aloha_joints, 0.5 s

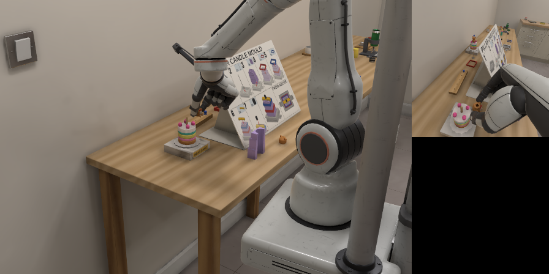R joints 19 3 131 -80 39 135, 539 -273 162, 46 -6 -89, -14 -99 0, 12, tips 21 42 177, 22 88 178, 10 63 91, -14 60 81, -31 59 74. Torso joints 494. Base. Camera -162 971 744, 43 -79 -43, -88 -48 0
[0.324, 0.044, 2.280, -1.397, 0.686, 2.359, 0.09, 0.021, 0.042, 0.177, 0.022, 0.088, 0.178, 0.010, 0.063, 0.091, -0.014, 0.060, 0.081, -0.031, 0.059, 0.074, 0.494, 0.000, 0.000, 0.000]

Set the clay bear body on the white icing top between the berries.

[0.334, 0.128, 2.187, -1.374, 0.640, 2.325, 0.00, 0.022, 0.049, 0.175, 0.022, 0.082, 0.177, 0.010, 0.063, 0.091, -0.015, 0.060, 0.081, -0.030, 0.058, 0.075, 0.494, 0.000, 0.000, 0.000]
